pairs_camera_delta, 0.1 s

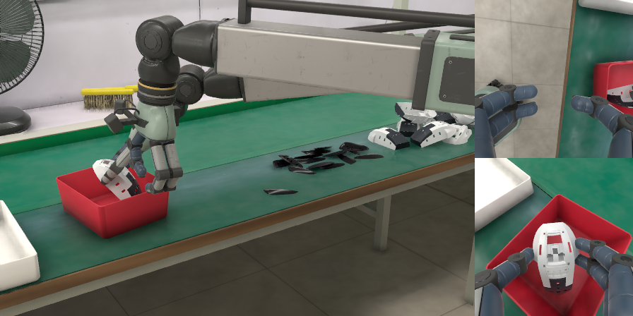R -245 26 1194, -64 65 39, 16 -39 91, 50, tips 0 -34 145, 12 35 146, -12 33 146. L -147 43 994, -14 91 40, -56 -40 72, 38, tips 0 28 129, 12 -27 131, -12 -27 131. Camera 1306, -1 -93 -36

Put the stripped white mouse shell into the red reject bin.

R: position x=+0 y=+18 z=+6 grip=-15 thumb thumb_x=+0 thumb_y=+26 thumb_z=-8 index index_x=+0 index_y=-19 index_z=-3 middle middle_x=+0 middle_y=-18 middle_z=-5 | L: position x=+0 y=+0 z=+0 thumb thumb_x=+0 thumb_y=+0 thumb_z=+0 index index_x=+0 index_y=+0 index_z=+0 middle middle_x=+0 middle_y=-1 middle_z=+0
